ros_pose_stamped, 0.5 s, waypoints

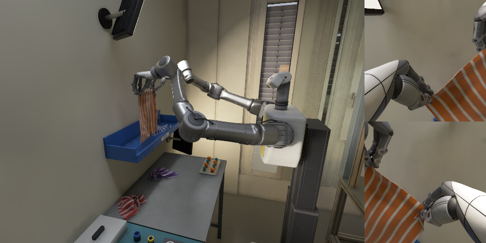R 795 15 666, 42 12 -90, 87 24 44, 0, tips 19 55 132, 25 68 135, 7 58 137, -11 57 132. L 792 212 684, 44 -4 -90, -89 8 -44, 0, tips 17 -43 135, 26 -53 135, 6 -53 136, -11 -52 131. Base. Camera 216 1178 831, 31 -91 -28, -95 -32 -1
right_pose: {position: {x: 0.7951, y: 0.0151, z: 0.6663}, orientation: {x: 0.592, y: 0.774, z: 0.178, w: 0.135}}
right_gripper: {position: 0.0000}
right_thumb: {thumb_x: 0.0194, thumb_y: 0.0547, thumb_z: 0.1324}
right_index: {index_x: 0.0249, index_y: 0.0682, index_z: 0.1355}
right_middle: {middle_x: 0.0069, middle_y: 0.0578, middle_z: 0.1366}
right_ring: {ring_x: -0.0114, ring_y: 0.0566, ring_z: 0.1315}
left_pose: {position: {x: 0.7921, y: 0.2121, z: 0.6842}, orientation: {x: -0.658, y: 0.719, z: -0.165, w: 0.154}}
left_gripper: {position: 0.0000}
left_thumb: {thumb_x: 0.0172, thumb_y: -0.0428, thumb_z: 0.1348}
left_index: {index_x: 0.0261, index_y: -0.0531, index_z: 0.1354}
left_middle: {middle_x: 0.0057, middle_y: -0.0526, middle_z: 0.1361}
left_ring: {ring_x: -0.0112, ring_y: -0.0516, ring_z: 0.1314}
base: {forward: 0.0000, left: 0.0000, turn_left: 0.000}

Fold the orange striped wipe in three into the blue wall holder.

right_pose: {position: {x: 0.8570, y: 0.0261, z: 0.6512}, orientation: {x: 0.588, y: 0.764, z: 0.212, w: 0.162}}
right_thumb: {thumb_x: 0.0200, thumb_y: 0.0700, thumb_z: 0.1255}
right_index: {index_x: 0.0235, index_y: 0.0565, index_z: 0.1318}
right_middle: {middle_x: 0.0063, middle_y: 0.0487, middle_z: 0.1317}
left_pose: {position: {x: 0.8551, y: 0.2241, z: 0.6688}, orientation: {x: -0.651, y: 0.710, z: -0.197, w: 0.181}}
left_thumb: {thumb_x: 0.0196, thumb_y: -0.0657, thumb_z: 0.1253}
left_index: {index_x: 0.0216, index_y: -0.0395, index_z: 0.1295}
left_middle: {middle_x: 0.0056, middle_y: -0.0452, middle_z: 0.1322}
base: {forward: 0.0001, left: 0.0000, turn_left: 0.000}
